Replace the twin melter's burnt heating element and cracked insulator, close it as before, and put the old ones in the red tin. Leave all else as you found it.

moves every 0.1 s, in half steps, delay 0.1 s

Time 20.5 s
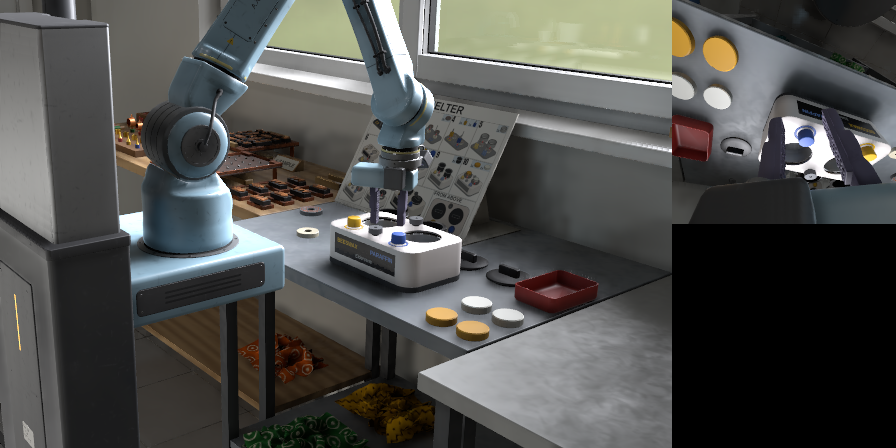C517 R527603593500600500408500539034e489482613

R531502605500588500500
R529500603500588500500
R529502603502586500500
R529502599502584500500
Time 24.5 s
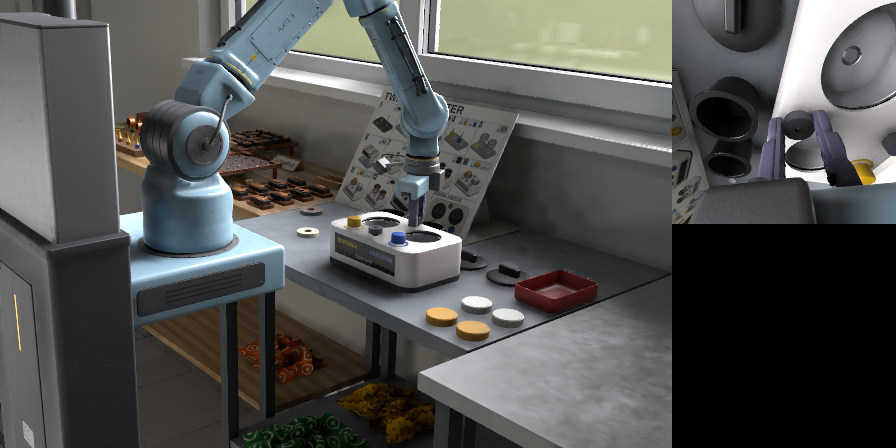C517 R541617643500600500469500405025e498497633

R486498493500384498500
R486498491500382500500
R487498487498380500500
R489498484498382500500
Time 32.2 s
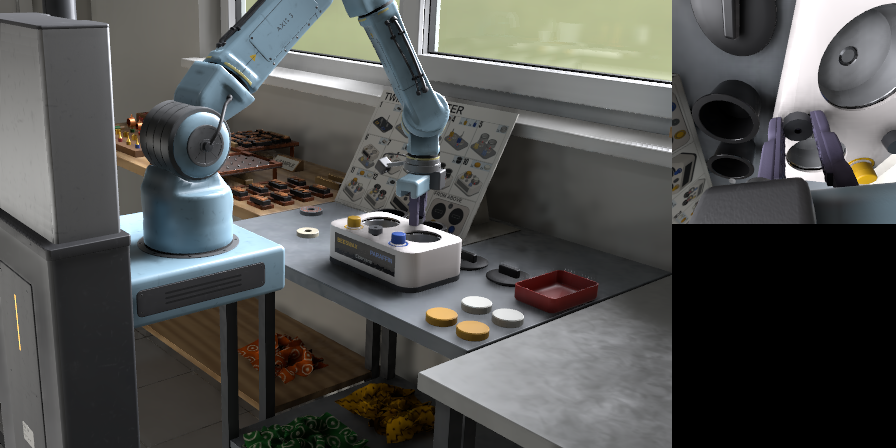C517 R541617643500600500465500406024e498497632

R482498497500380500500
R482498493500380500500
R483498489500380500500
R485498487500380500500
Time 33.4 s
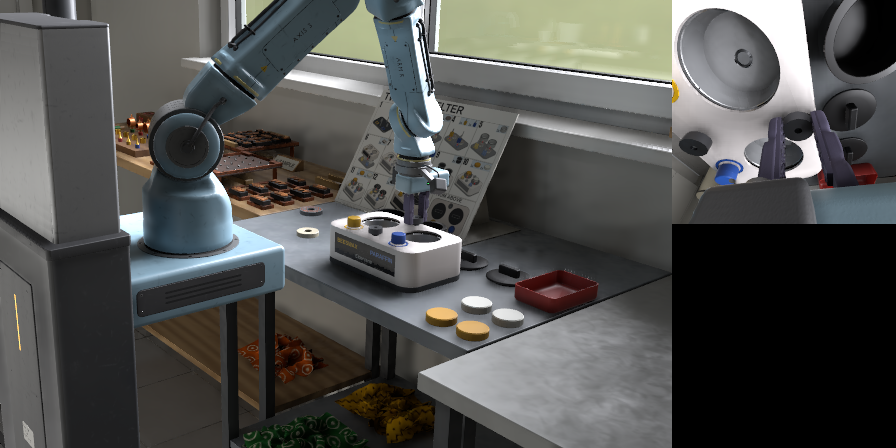C517 R537617639500600500572500569024e511496605

R512498491500386498500
R512498495500388500500
R512500497500390500500e537536432
R512500499500386500500e552560407
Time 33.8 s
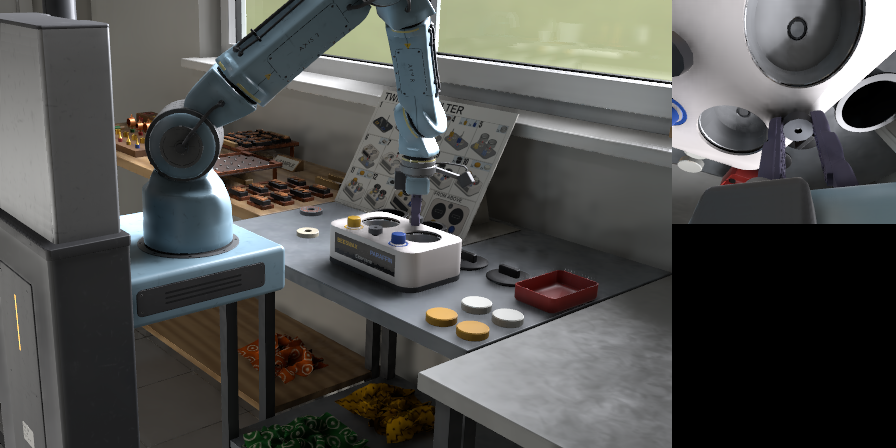C517 R539617638500600500495500600024e516500596

R510498502500402500500e548564414
R506498502502448500500e526538453
R502498500502484500500
hold
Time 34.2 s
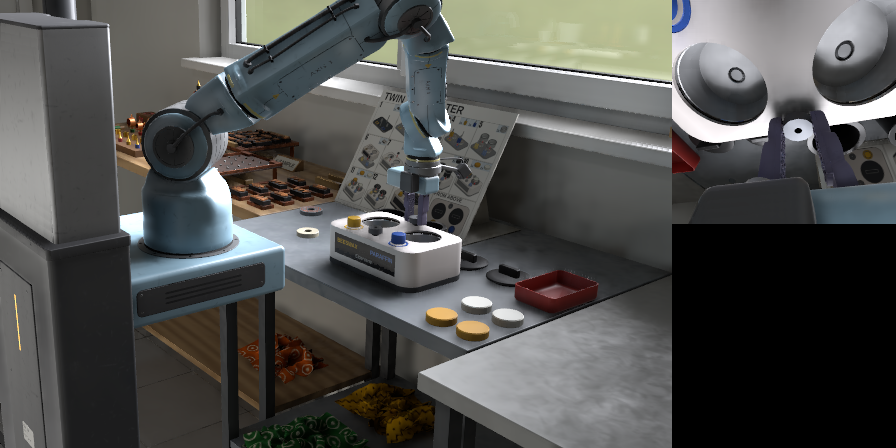C517 R541617638500600500436500577024e524510581

hold
R502498498500500500510
R502498496500508500500
R496500494500548500500e479468529
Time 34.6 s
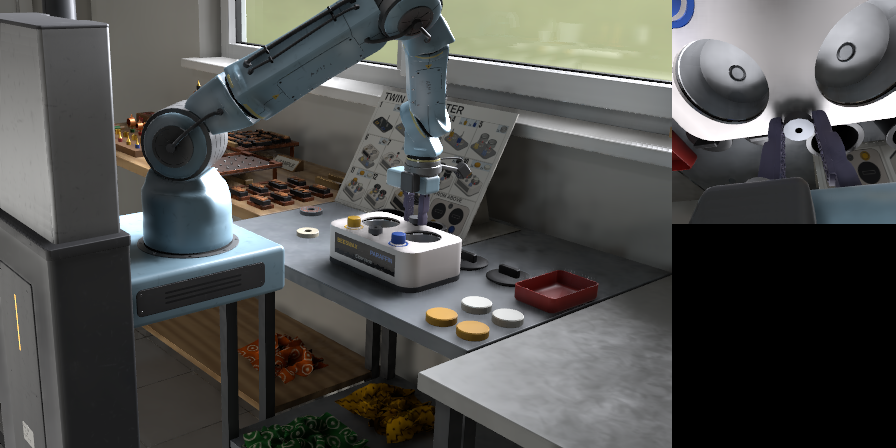C517 R542616638500600500436501577034e524510581

R490502492500590502500e455440574
R488498497502608500500e444434595
R488498497502612498500e453452574
R486498499500612500500
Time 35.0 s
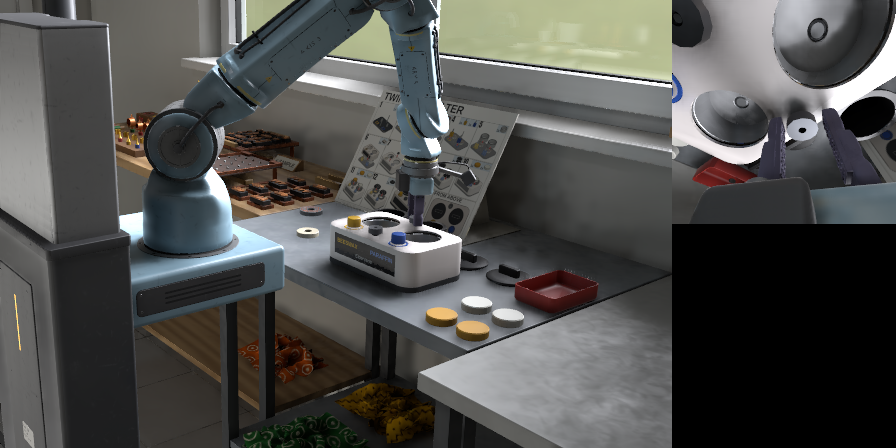C517 R539617637500600500495500600034e517501594

R486500503500612500500
R486500509500612500500
R487500513500616500500
R491500512500618502500
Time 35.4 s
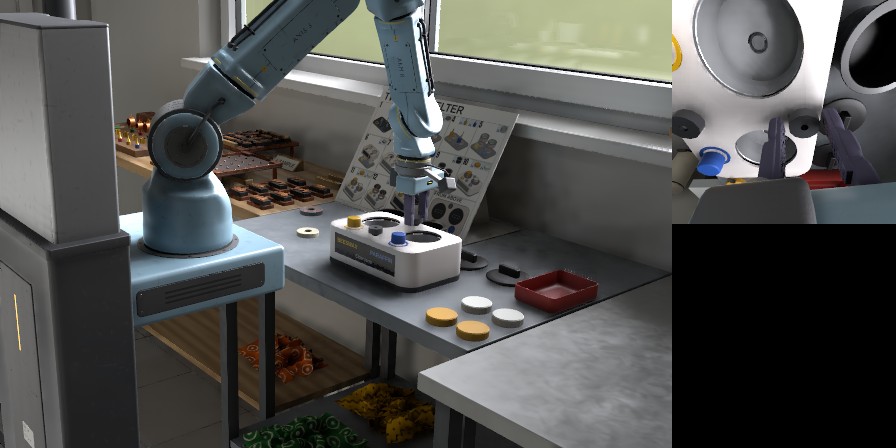C517 R536617638500600500572500570034e510496604

R495500514500620502500
R499500516500620500500
R501500518498618500500
R503500516500620500500
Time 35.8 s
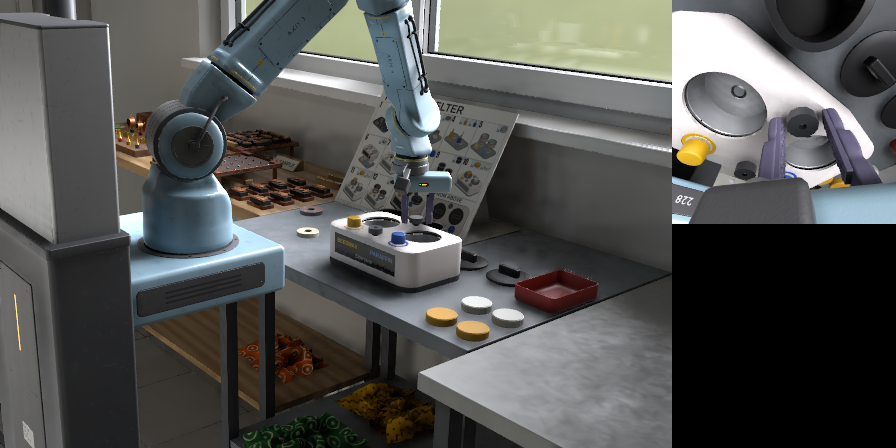C517 R536617641500600500599500488034e506494614

R507500516500620500500
R511500514500618502500
R515500511500620502500
R514500505500620502500
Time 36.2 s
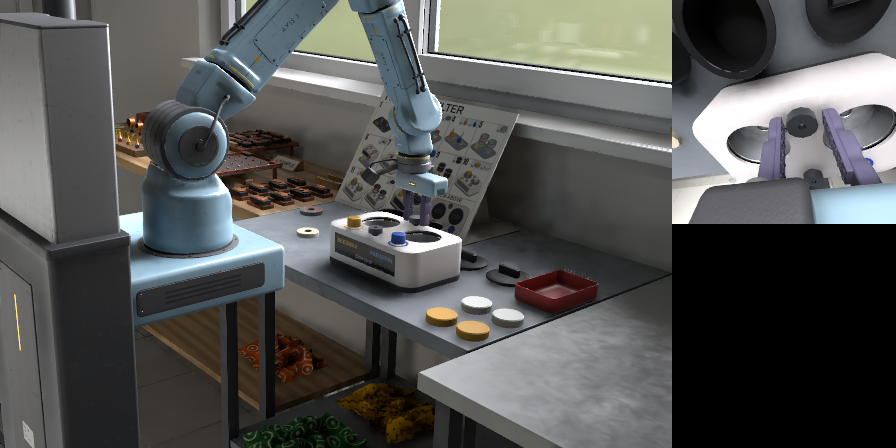C517 R538617644500600500542500409034e500495626

R516500503500618500500
R516500499500620500500
R516500495500618502500
R514500491500618502500
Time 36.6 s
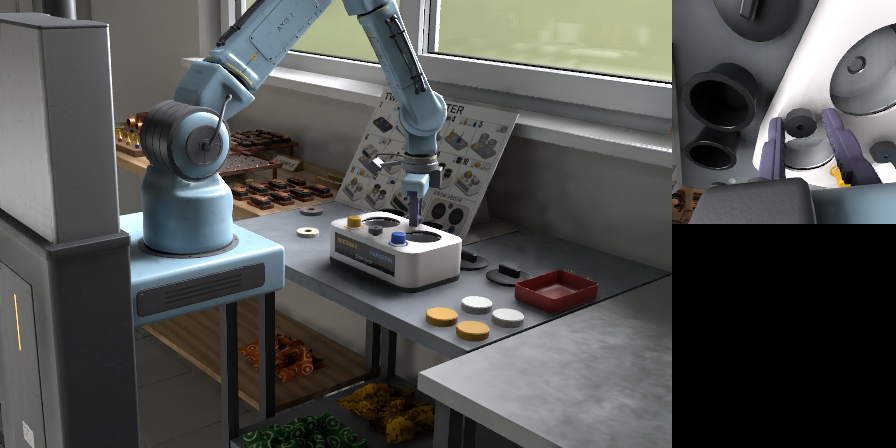C517 R541616644500600500455500411034e497497634

R514502489500618500500
R509502488500618500500
R507500484500618502500
R503500484500618502500
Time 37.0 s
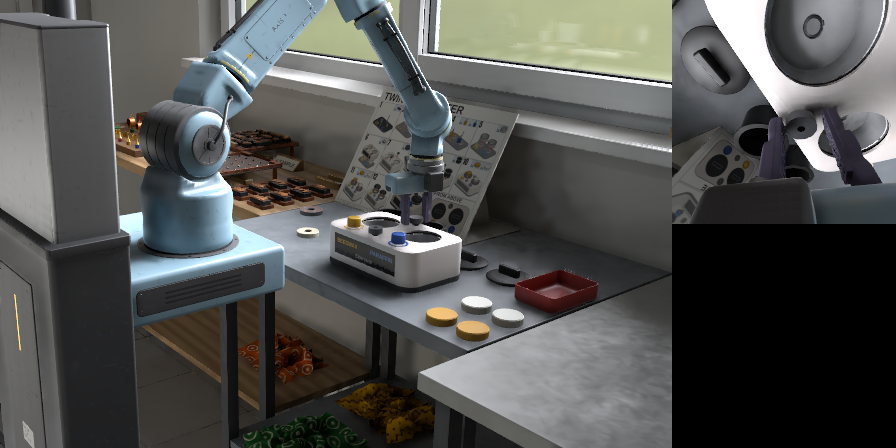C517 R543617641500600500405500468034e494500641

R499500484500620500500
R495500484500620500500
R491502486500620500500
R492502492500586500500
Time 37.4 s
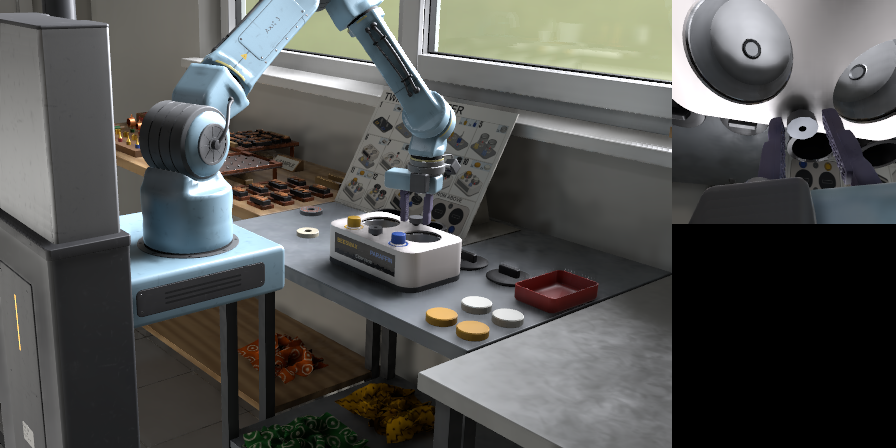C517 R543616638500600500416500554034e489504650

R492500500500540500484
R498500504500478500500
R502500508500420500500
R504500510500388500500
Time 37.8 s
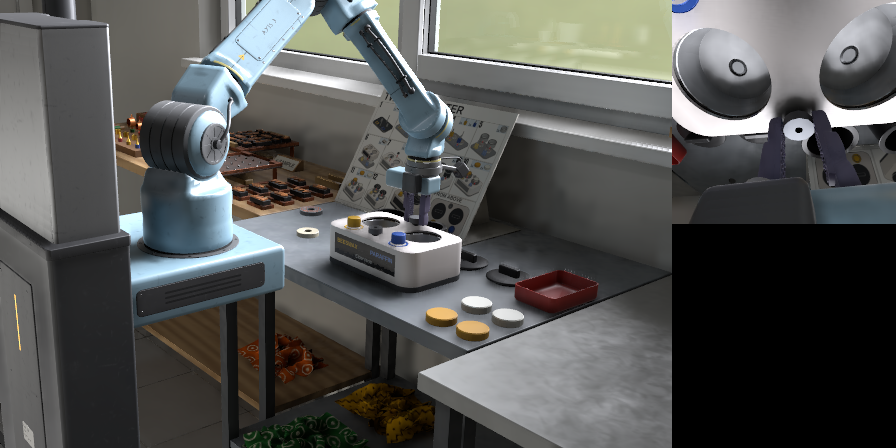C517 R542617638500600500424500565025e487506654

R503498512500380500500
R501498512500380500500
R497498512500380500492
R495498512500378500500
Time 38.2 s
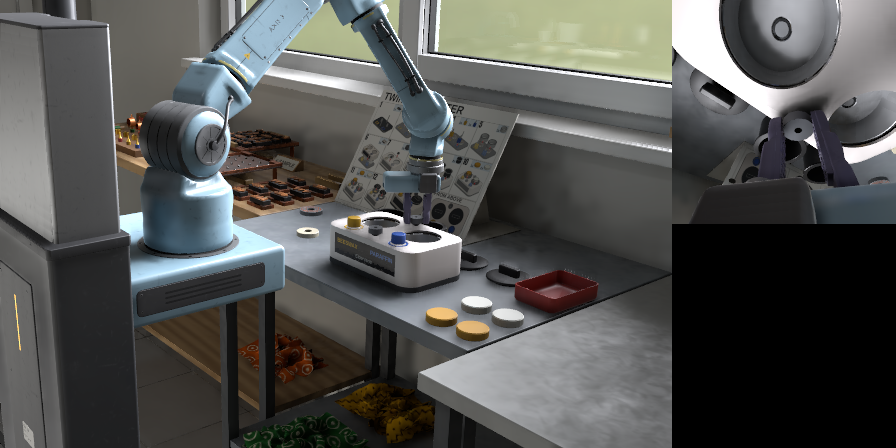C517 R543617641500600500402500481024e492501645

R490498510500380500500
R488498509500380498500
R486498507500380498500
R484498503500380500500
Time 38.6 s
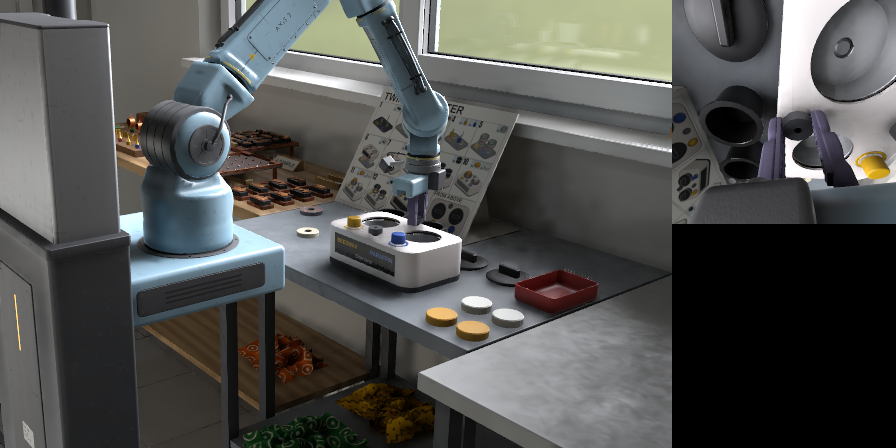C517 R541617643500600500453500412024e496498636

R484498501500380500500
R484498497500382500500
R484498493500380500500
R486498491500382500500
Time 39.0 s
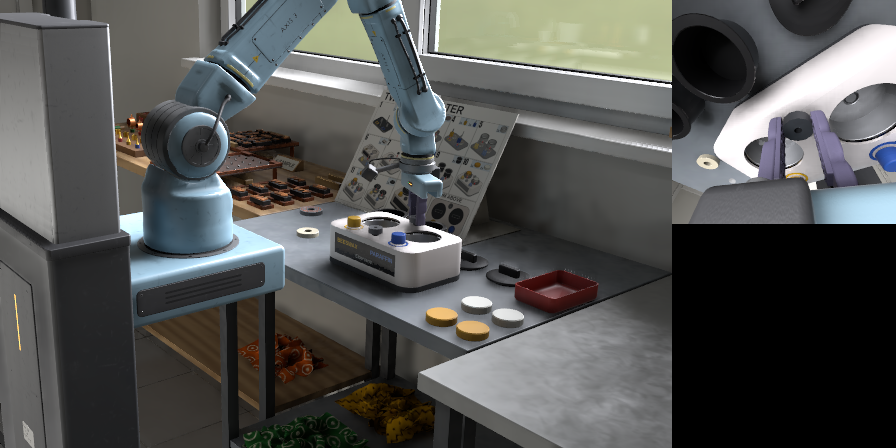C517 R539617643500600500541500409024e500495627

R487498489500382500500
R489498486500380498500
R493498484500380498500
R495498484500382500500
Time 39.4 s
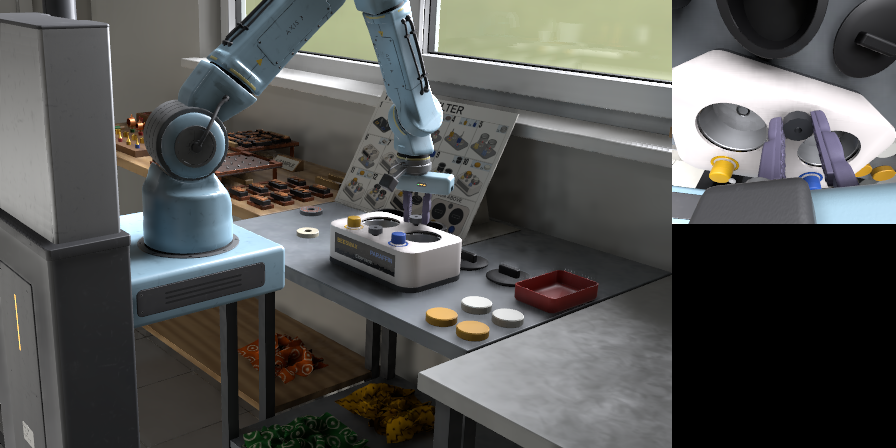C517 R537617641500600501599500486024e505494615

R499498484498382498500
R503498484500380498500
R505498486500380500500
R507498488500382498500
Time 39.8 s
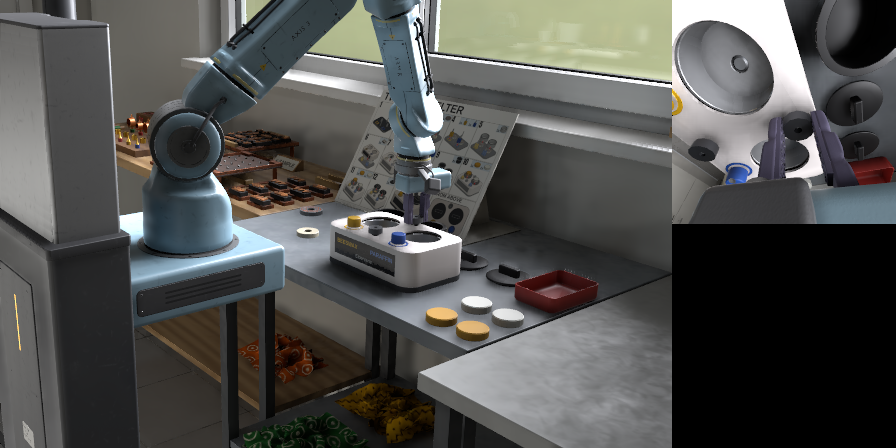C517 R537617639500600500580500560024e509495608

R510498490500384498500
R510498494500388500500
R512498495500390500500
R510498498500388500500e530526449
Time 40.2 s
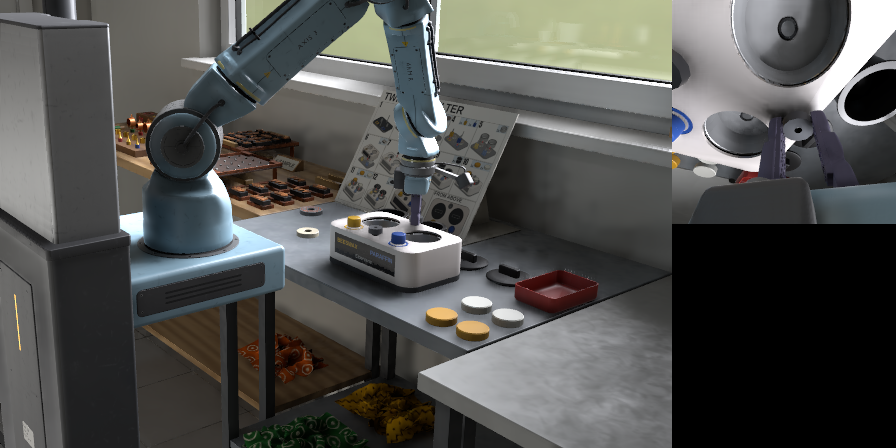C517 R539617638500600500506500600024e514498598

R510498502500386500500e544548422
R508498502500402500500e544556420
R504498502500446500500e526536451
hold
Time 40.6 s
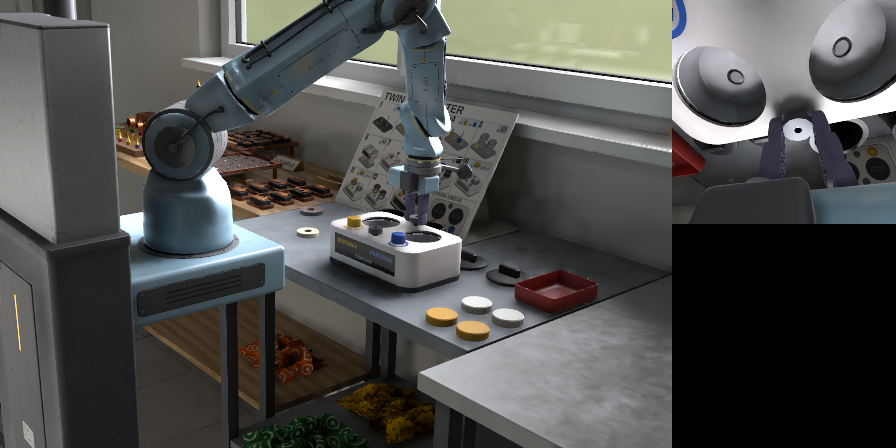C517 R541617638500600500437500578024e522507585

hold
R500498498500500500510
R500498496500508500500e494492504
R496498494500550500500e474464539
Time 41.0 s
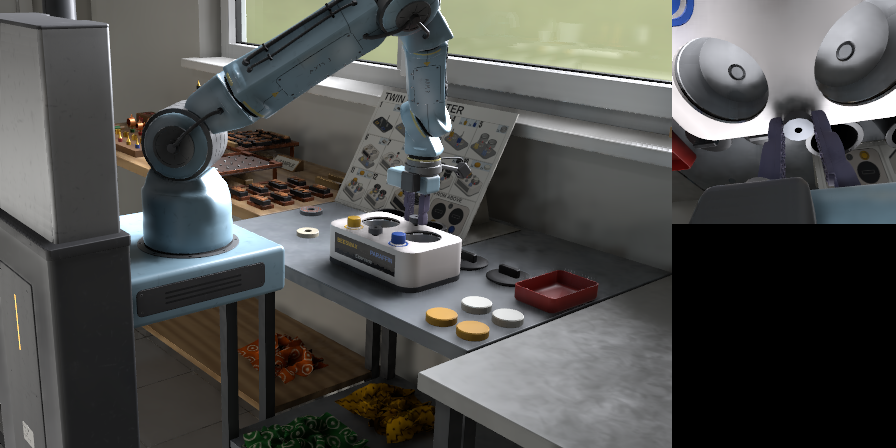C517 R542616638500600500436500577034e523508583

R490500492500594500500e454440578
R488498495500612500500e452446578
R488498497502612500500
R486500499500610500500
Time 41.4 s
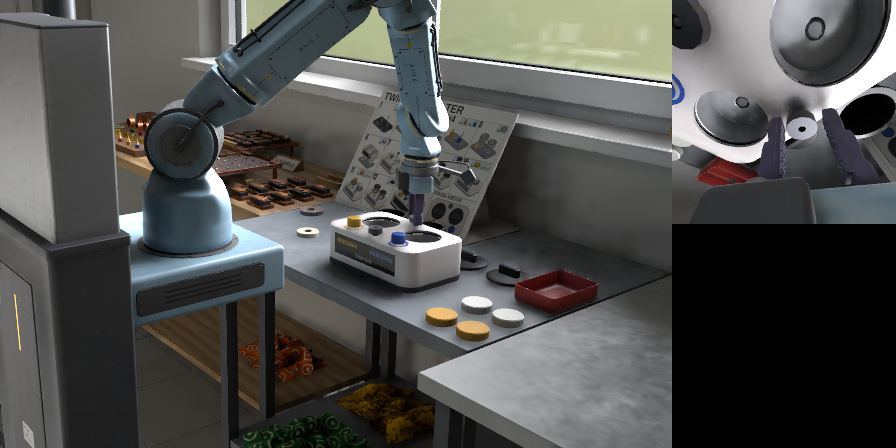C517 R539616637500600500507500600034e514498597

R486500503500614500500
R486500509500614500500
R488500511500616500500
R489500515500620500500
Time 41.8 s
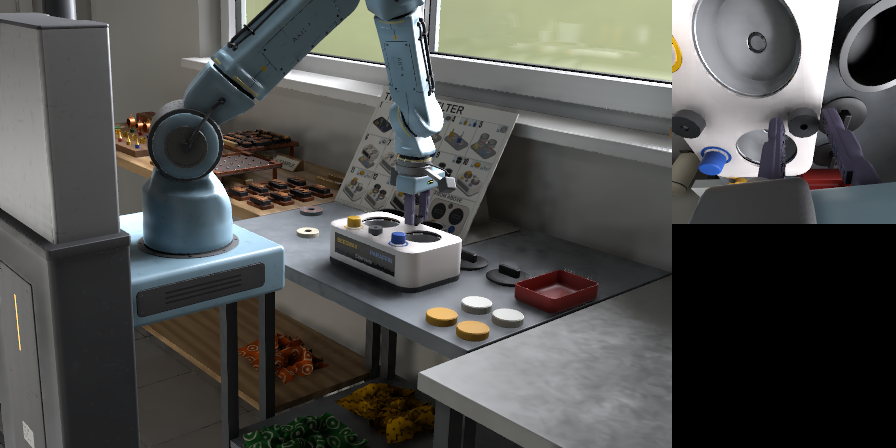C517 R537616637500600500573500568034e510496604

R493500516500620500500
R499500516500618502500
R503500516500620502500
R505500516500620500500
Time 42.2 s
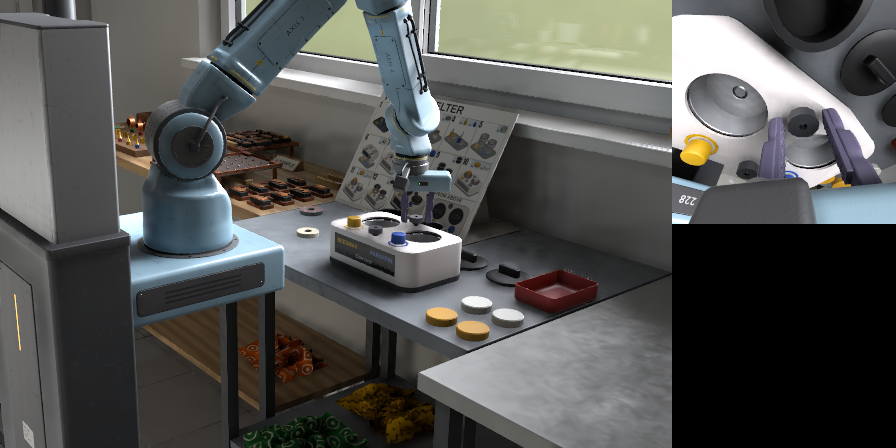C517 R536616641500600501599500486034e505494614

R507500516500620500500
R511500512500618502500
R514500509500618502500
R514500507500618502500
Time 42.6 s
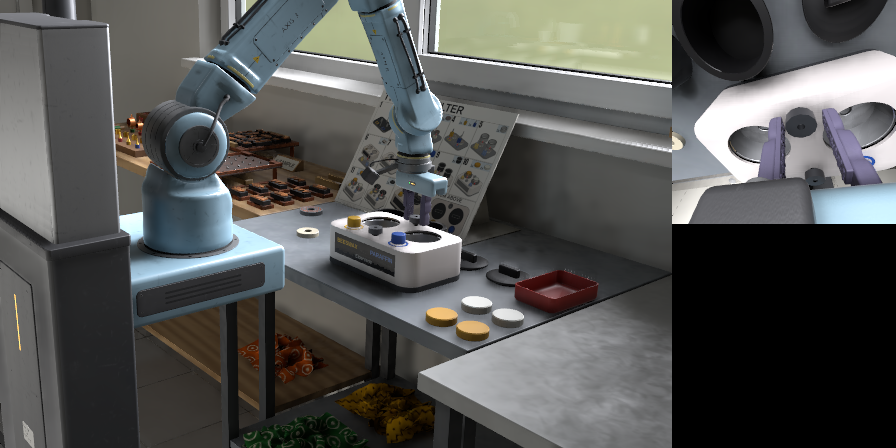C517 R538616643500600501550500413034e501494623

R516500503500618502500
R516500497500618502500
R516500495500618500500
R514500493500620500500
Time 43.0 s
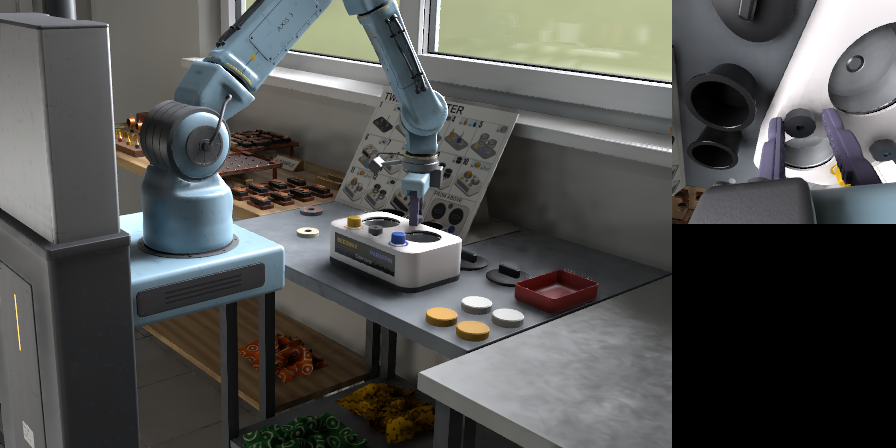C517 R541616643500600500454500411034e496497634

R514502489500620502500
R509502486500618502500
R507500484500618502500
R501500484500618500500
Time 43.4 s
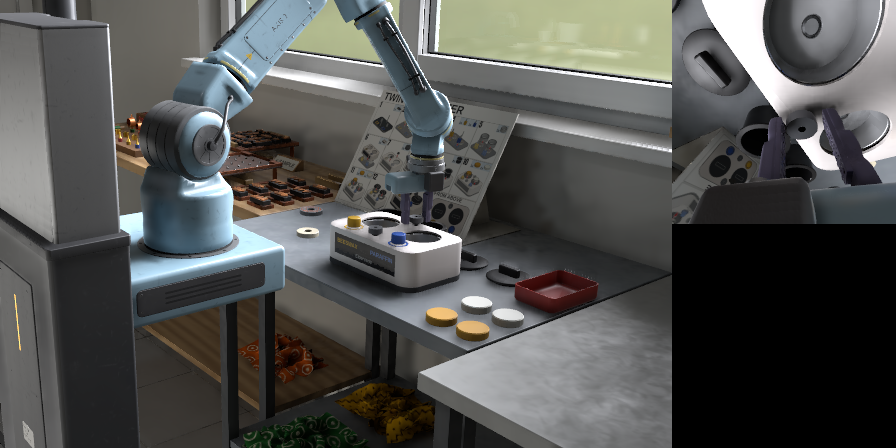C517 R543616641500600500404500470034e494500641

R499502484500620500500
R493502484500620502500
R491500486500616502500
R492500492500582500500
